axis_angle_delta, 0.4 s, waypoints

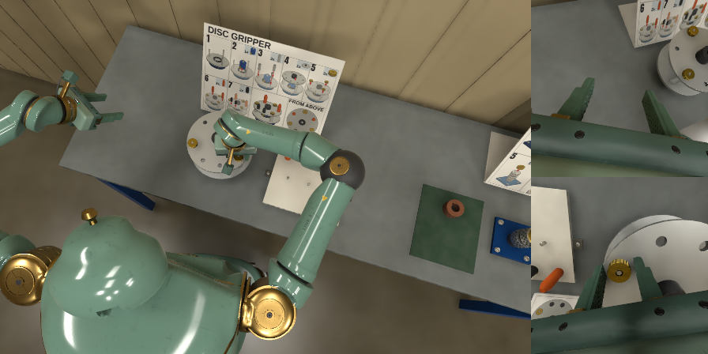R 450 -103 990, -1 0 -100, -16 99 0, 38. L 505 251 1109, 50 -41 -76, -63 -78 0, 66. Base. Camera 106 -219 2007, 28 3 -96, 13 -99 1

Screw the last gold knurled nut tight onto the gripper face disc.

right position: 0.0 0.0 0.0; rotation: -0.07 -0.06 -1.00 1.0; gripper: 2.0
left position: 0.0 0.0 0.0
base: 0.0 0.0 0.0
